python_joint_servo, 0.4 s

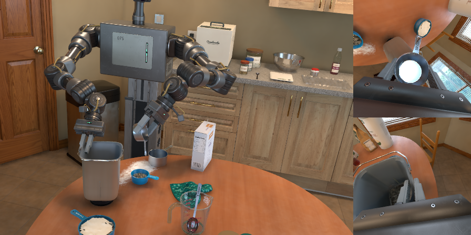R joints 69 3 -77 67 -37 -57 -74, 738 31 205, 78 10 -62, 13 -99 0, 12. L joints 76 41 -61 81 -66 -8 13, 705 245 300, 49 -45 -74, 78 -15 61, 73. Torso joints 781. Camera 1870 606 868, -91 -18 -38, -23 97 8
right.servo_j([1.209, 0.044, -1.353, 1.172, -0.642, -0.998, -1.285])
right.gripper.move(0.012)
left.servo_j([1.326, 0.710, -1.058, 1.406, -1.146, -0.140, 0.231])
left.gripper.move(0.073)
torso.move(0.781)

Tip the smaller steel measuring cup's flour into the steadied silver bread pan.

right.servo_j([1.210, 0.043, -1.355, 1.171, -0.645, -0.996, -1.288])
right.gripper.move(0.000)
left.servo_j([1.370, 0.795, -1.208, 1.450, -1.284, -0.284, 0.250])
left.gripper.move(0.063)
